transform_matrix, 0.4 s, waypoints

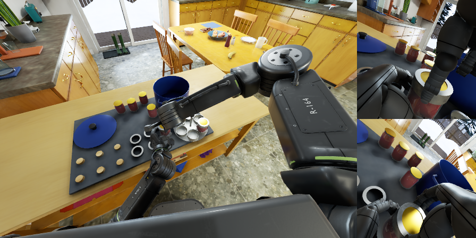R 457 15 127, 0 1 -100, 98 19 0, 49, tips 13 9 105, 20 71 105, 5 70 105, -8 36 47, -19 35 42. L 453 20 83, 75 -49 -46, -55 -84 0, 47, tips 12 -9 104, 20 -69 106, 5 -69 106, -8 -36 47, -18 -35 43. Base. Camera 128 -9 582, 61 -8 -79, -12 -99 0
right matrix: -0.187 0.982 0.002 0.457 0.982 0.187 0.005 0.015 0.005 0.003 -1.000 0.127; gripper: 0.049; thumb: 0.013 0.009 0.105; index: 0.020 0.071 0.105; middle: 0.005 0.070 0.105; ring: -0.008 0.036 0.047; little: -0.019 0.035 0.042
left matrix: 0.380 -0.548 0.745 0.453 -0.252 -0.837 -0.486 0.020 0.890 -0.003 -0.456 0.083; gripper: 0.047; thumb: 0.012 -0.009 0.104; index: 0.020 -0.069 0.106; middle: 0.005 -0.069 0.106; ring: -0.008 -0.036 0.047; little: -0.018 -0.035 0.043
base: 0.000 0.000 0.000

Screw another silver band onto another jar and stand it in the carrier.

right matrix: -0.315 0.949 0.000 0.457 0.949 0.315 0.006 0.015 0.005 0.002 -1.000 0.127; gripper: 0.034; thumb: 0.021 0.049 0.092; index: 0.017 0.049 0.102; middle: 0.005 0.050 0.099; ring: -0.008 0.036 0.046; little: -0.018 0.035 0.042
left matrix: 0.355 -0.605 0.713 0.454 -0.277 -0.796 -0.538 0.021 0.893 -0.007 -0.450 0.083; gripper: 0.049; thumb: 0.012 -0.008 0.104; index: 0.021 -0.070 0.106; middle: 0.005 -0.070 0.106
